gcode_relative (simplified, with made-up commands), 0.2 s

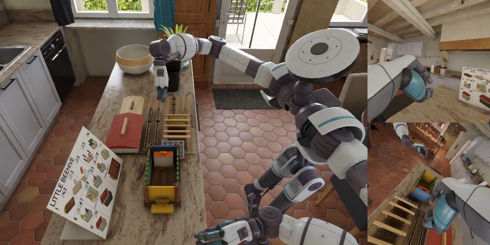R 663 -249 1258, 0 -1 -100, 17 99 -1, 9, tips 24 37 133, 26 79 135, 9 54 93. L 585 419 1132, 83 -23 -51, -53 -61 -59, 14, tips 22 -42 152, 30 -75 154, 6 -77 154. Base. Camera 712 768 1986, -12 -74 -66, -99 14 2

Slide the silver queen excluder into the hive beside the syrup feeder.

T2 G91 G1 X-0.4 Y-29.5 Z-24.3 A-2.7 B-4.8 C2.6 S19.8
